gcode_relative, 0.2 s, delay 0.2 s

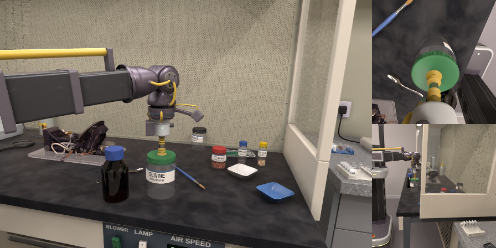R 470 499 116, 0 0 -100, 31 -95 0, 0. Camera 613 -92 337, -13 97 -22, 99 14 3

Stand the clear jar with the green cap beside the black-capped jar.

G91 G1 X-0.5 Y8.5 Z5.4
